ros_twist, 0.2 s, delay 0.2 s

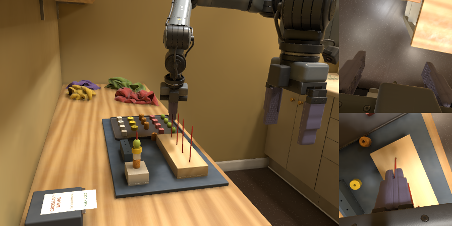R 444 -177 140, -6 -20 -98, -96 27 0, 2. L 390 372 294, 0 0 -100, 0 -100 0, 94. Base. Camera 746 806 471, -27 -92 -30, -96 27 4

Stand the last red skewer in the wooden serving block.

right_twist: {linear: {x: -0.012, y: -0.035, z: -0.003}, angular: {x: 0.33, y: -0.10, z: 0.00}}
right_gripper: {position: 0.000}
left_twist: {linear: {x: 0.000, y: 0.000, z: 0.000}, angular: {x: 0.00, y: 0.00, z: 0.00}}
left_gripper: {position: 0.094}
cmd_vel: {linear: {x: 0.000, y: 0.000}, angular: {z: 0.00}}
